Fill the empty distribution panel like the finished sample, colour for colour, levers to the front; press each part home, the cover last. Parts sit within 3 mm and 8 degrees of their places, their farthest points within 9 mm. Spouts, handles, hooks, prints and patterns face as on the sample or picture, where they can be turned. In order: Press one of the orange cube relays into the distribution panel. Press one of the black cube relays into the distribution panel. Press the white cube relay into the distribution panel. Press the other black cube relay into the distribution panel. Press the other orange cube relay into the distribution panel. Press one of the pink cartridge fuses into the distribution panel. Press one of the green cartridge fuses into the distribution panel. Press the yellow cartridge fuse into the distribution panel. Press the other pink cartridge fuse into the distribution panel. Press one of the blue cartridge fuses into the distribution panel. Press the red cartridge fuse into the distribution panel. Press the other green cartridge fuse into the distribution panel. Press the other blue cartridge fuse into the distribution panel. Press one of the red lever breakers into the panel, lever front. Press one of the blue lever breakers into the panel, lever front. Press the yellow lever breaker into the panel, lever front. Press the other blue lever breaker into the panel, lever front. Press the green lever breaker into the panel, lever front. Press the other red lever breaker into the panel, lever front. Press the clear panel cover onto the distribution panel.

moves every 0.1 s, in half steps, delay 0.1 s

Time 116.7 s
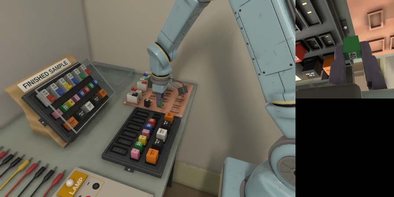C535 R514610394500600500529500596020e546493356

R499498477499430498500
R499496477499428498500
R499496477500430500500
R499496477500428500500
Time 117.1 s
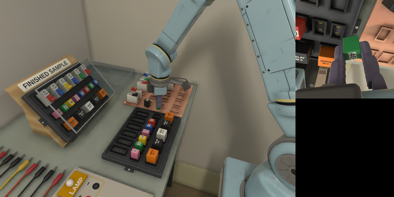C535 R514609389501600500475500597020e550492356

R497496478500428500500
R497498478499428498500
R499498477499430498500
R500498478499434498500
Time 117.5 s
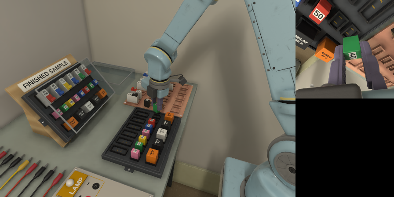C535 R513608384502600500429501570020e553491357

R498500479498438501500
R499506484498450501500
R498514489500466500500
R498520494500482500500
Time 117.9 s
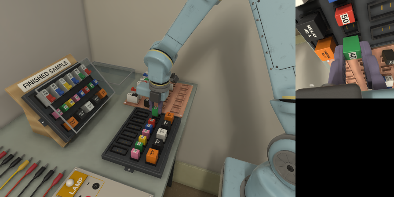C535 R513609380501600500408501539020e554491358

R501514497500492500500
hold
hold
hold
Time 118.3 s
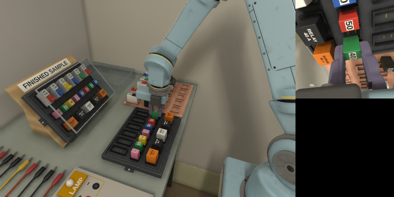C535 R513611380501600500407501535020e554492359

R496506498
R493510497498498501500
R494512499
R498514501
R500516500
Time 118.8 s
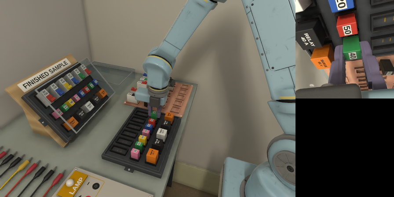C535 R512613380501600499406501535020e552494361

R500518500
R498524501
R498530501
R498530501
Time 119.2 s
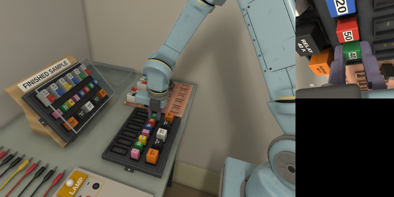C535 R512616379500600500406500535020e551495362

R499532503
R499528503
R501522502
R500510500
R500498500
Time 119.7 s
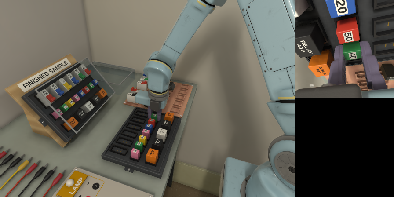C535 R512616379500600500406500535020e551495362

R500496500
hold
hold
R500496500500500500510
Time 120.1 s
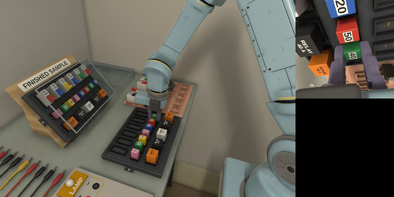C535 R512616379501600499406501535020e551495362

R500496500500500500505
hold
hold
R500496500
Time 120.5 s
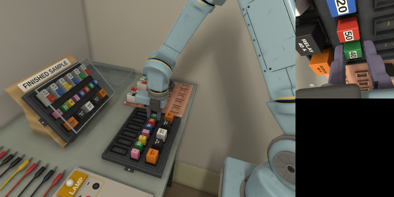C535 R512615379501600499406501535025e551494361

R503488501
R503478501
R502468499
R500466507500512500500
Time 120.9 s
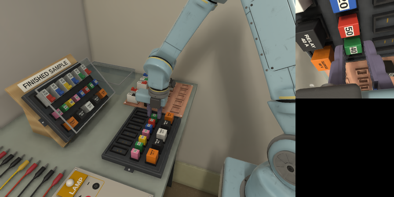C535 R513612380501600499406501535025e554492359

R501470523500534500500
R499480537500552500500
R499492544500562500500
R498500547500568500500
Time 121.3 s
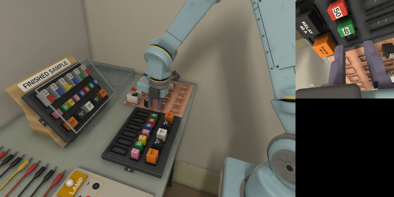C535 R513606385501600499420501560025e555491358

R499502552500572500500
R499502552500572500500
R500502550501570502500
R500502550501570502500
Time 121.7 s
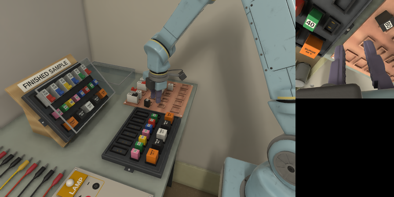C535 R512606396500600499461501592025e552494361

R499502552500572500500
R498502550502572499500
R500502550502570499500
R499502552500570500500
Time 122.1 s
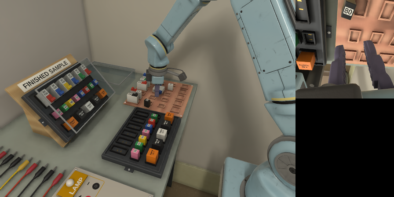C535 R512607408500600500515500599025e547497363

R499504552500570500500
R498502550500570500503
R499502549500572500500
R499502552500572500500
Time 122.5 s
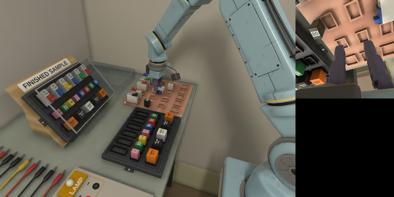C535 R512607419500600499564500577028e543502367

R499502552500572500500
R500502550500570500500
R499502552502570499500
R498504550502570499500
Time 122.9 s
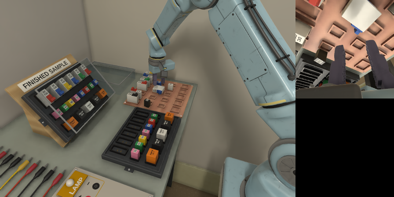C535 R512608430500600499594500533028e537509370

R498502550500570500503
R500504546500564500500
R500506539500554500500
R500508529500542500500
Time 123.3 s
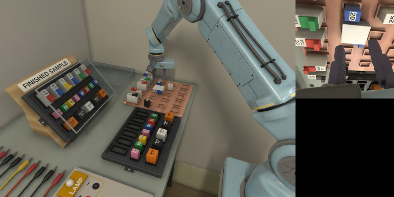C535 R512609440501600500599499483031e533516374

R499510520500528500500
R498510511500516500500
hold
hold
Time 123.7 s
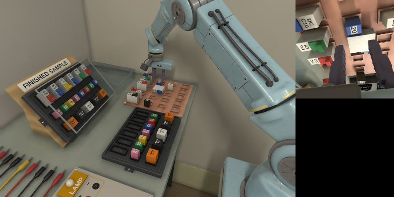C535 R512611444501600499594499465031e531520376

hold
R507518510501500502500
R514536517501500502496
R515542514
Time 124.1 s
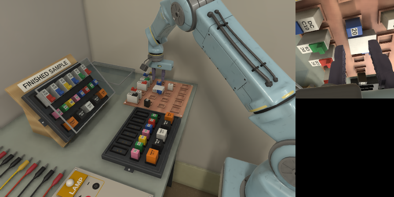C535 R513613445501600500594499465031e532522378

R509534506
R506520501
hold
hold
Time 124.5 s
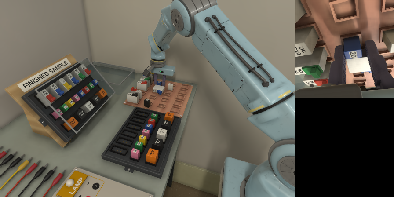C535 R515619447500600500594499465027e532524380

R500498500500500500485
R500500500
hold
hold
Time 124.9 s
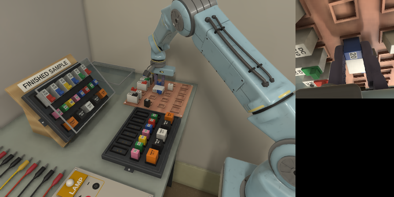C535 R515619447500600500594500465021e532524380

hold
hold
hold
hold
R498486501
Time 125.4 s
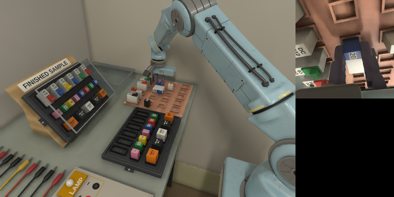C535 R515619447500600500594499465020e532524380

R499468498500498500500
R500446493500488500500
R502436482500476500500
R501448470500456500500
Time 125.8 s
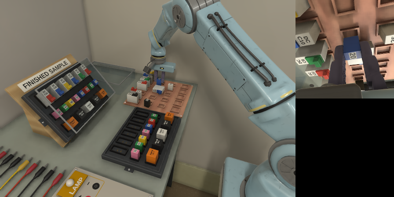C535 R515611446500600500596500471020e534518376

R501470458500440500500
R500490454500430500500
R502498453500428500500
R502502450500426500500
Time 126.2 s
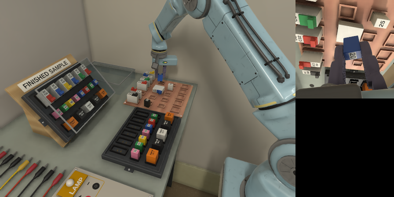C535 R515605437500600500599500516020e539509372

R501502451500426500500
R501502451500426500500
R502504453499426498500
R502502453499428498500
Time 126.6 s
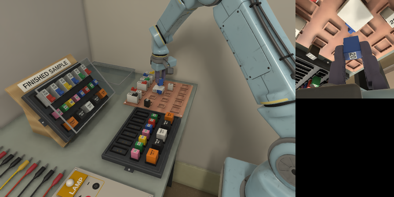C535 R515606426500600500574500567020e544503368

R501502451500428500500
R501502451500426500500
R501504451500426500500
R501504451500426500500
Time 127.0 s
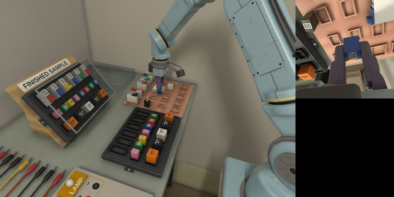C535 R515606415501600500528500596020e549498366

R502502450500426500500
R502502453499426498500
R501502451499426498500
R501502451500426500500
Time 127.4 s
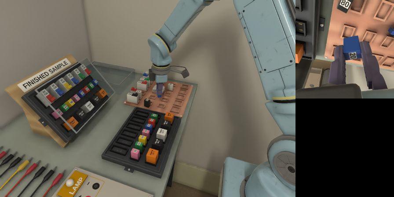C535 R515607405501600500472501596020e553495363

R502502450500426500500
R502504453499426498500
R500504454499430498500
R501508458500438500500
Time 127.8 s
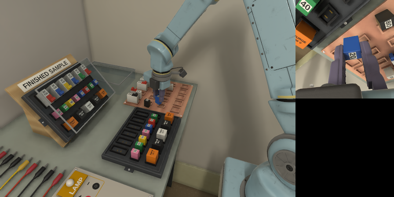C535 R515607394502600500425501566020e556492361

R501512466498450501500
R500516476498464501500
R501520487500478500500
R500514493
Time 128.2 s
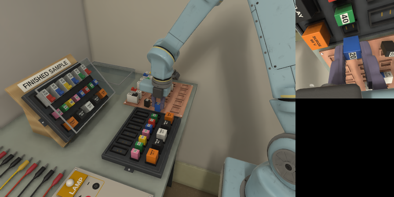C535 R516610387501600500407501538020e556493362

hold
R500500500
hold
hold
hold
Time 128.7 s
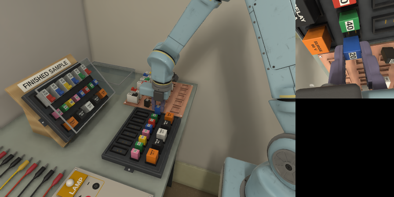C535 R516611387501600500407501536020e556493362

R496504498497498499500
R493508497497496499500
R494512499
R497512499
R500514500
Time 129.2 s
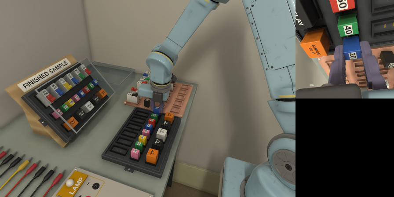C535 R515613386501600499406502534020e554495364

R500518500
R498524501
R498530501
R498530501
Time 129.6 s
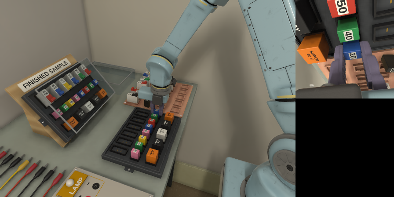C535 R515615386501600499406501534020e553496365

R499532503
R499528503
R501522502
R500510500
R500498500
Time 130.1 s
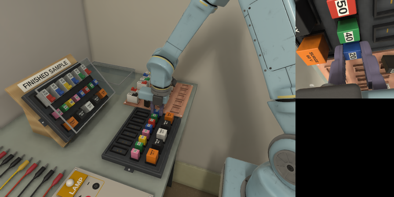C535 R515616386500600499406500534020e554496365

R500496500
hold
hold
R500496500498500501510
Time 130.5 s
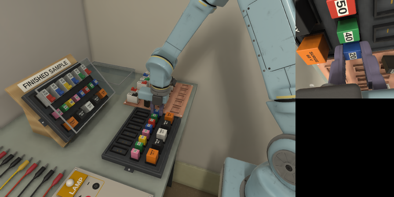C535 R515615386501600499406502534020e553496365

R500496500498500501505
hold
hold
R500496500
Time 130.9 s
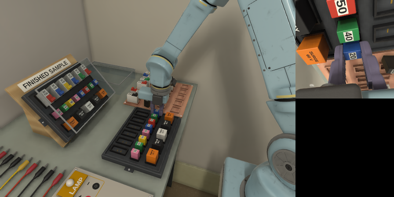C535 R515615386501600498406502534025e554496365

hold
R500496500
R502490499
R503480498
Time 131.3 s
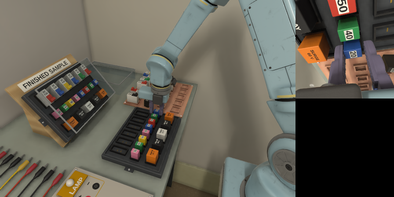C535 R515614386501600498406501534025e555495364

R503468498
R497466514500512500500
R490470538500534500500
R483480560500554500500
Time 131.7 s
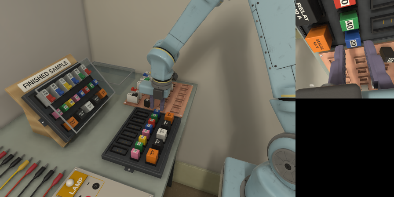C535 R515608388501600498409501541025e557492362

R479490570502566499500
R477496576502572499500
R477498581501574502500
R479500579501572502500
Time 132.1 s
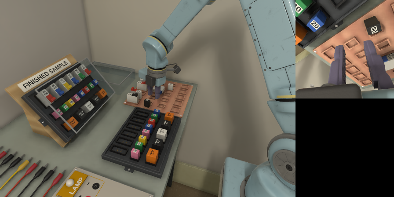C535 R510606404501600499440501580025e553497367

R476500579502572499500
R475502580502572499500
R476500579500572500500
R481500571500566500497
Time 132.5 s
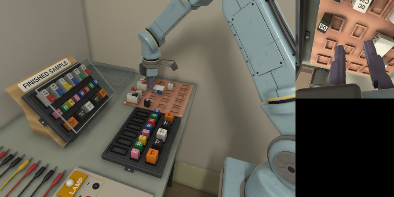C535 R505606421500600499490501600025e545506372

R482504563502558499500
R485508549502546499500
R489510534500532500500
R495508518500516500500
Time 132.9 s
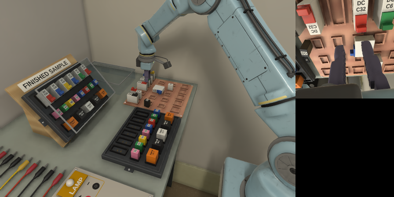C535 R501607434501600499530501595022e540514377

R500504507
hold
R500500500
hold
R493506504501500502500
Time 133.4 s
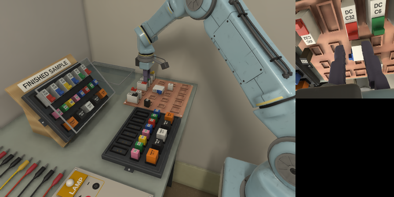C535 R501608435501600499534500594022e540514377

R483518511
R477530513
R480538509
R486536507
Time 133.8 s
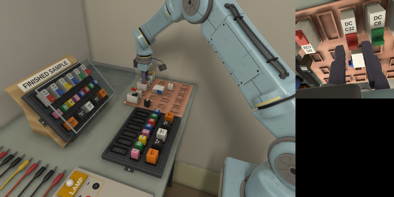C535 R498612438500600500534500594022e537520380

R492530506
R496520505
R498510501
R500502500
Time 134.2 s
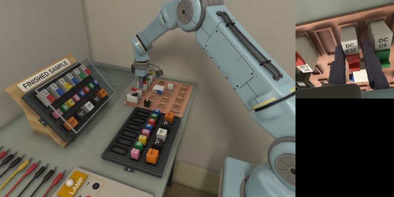C535 R496618439500600500534500594022e535523382

hold
R500500500500500500487
hold
hold
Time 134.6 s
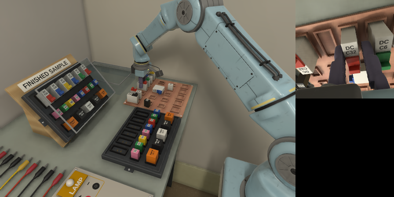C535 R496618439500600500535500594017e535523382

hold
hold
hold
R500492500
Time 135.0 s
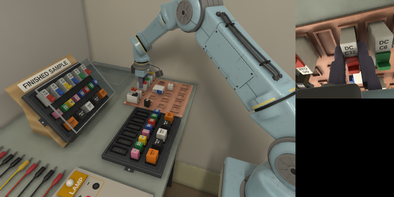C535 R496618439500600500535500594016e535523382

R500478500
R500458500
R501438497
R498436479
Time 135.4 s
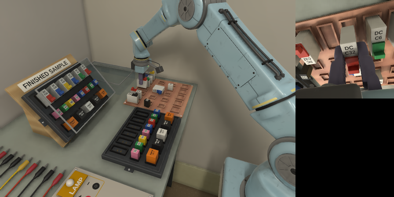C535 R496610438500600500535500594016e537519379

R493444454
R488464429
R485484411
R484498402
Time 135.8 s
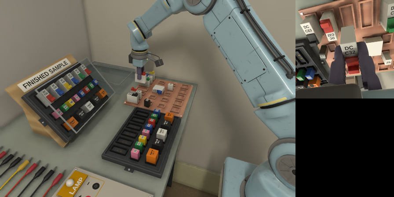C535 R494602424500600500535500594016e537508369

R484504398
R485506396
R484508395
R485508399
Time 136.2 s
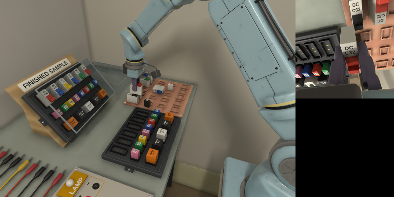C535 R490603402500600500535500594016e536499357

R484508398
R484506398
R484508398
R484508395
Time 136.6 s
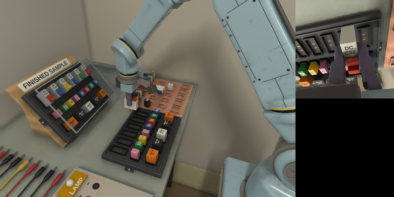C535 R487604380500600500535500594016e533494346

R485508396
R485506399
R484508402
R484510409
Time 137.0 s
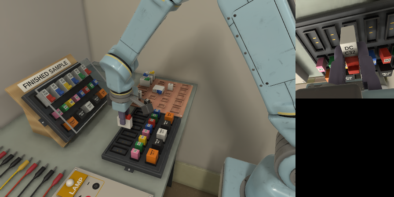C535 R484606358500600500535500594016e531491335

R487514424
R492518445
R495520467
R499516484
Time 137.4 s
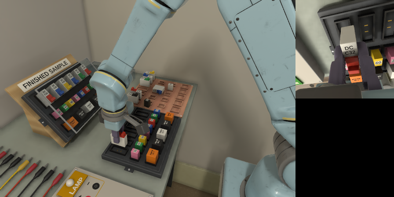C535 R482610345500600500535500594016e527492329

hold
hold
hold
R498500501
hold
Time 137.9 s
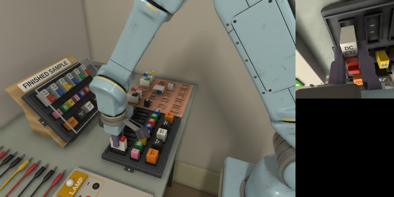C535 R482611344500600500535500594016e526492329

R498504501
R498508501501502497500
R500512500
R500514500500500500500
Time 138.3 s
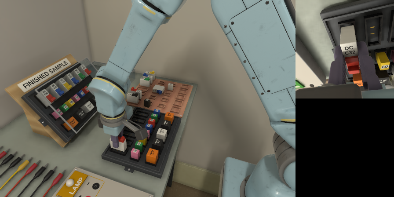C535 R481612345501600500535499594016e525494329

R500514500
R500516500
R500522500
R500526500
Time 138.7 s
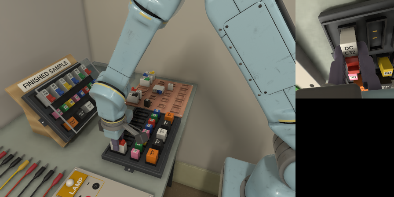C535 R482615344501600500535500594016e523495330

R498530501
R498532501
R498528501
R499522498
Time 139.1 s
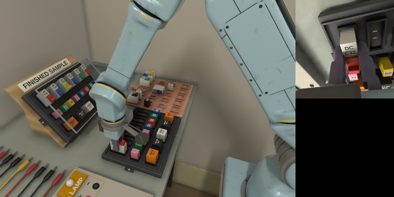C535 R482615344501600500535499594016e523495330

R499510498
R499498498
R500496500
hold
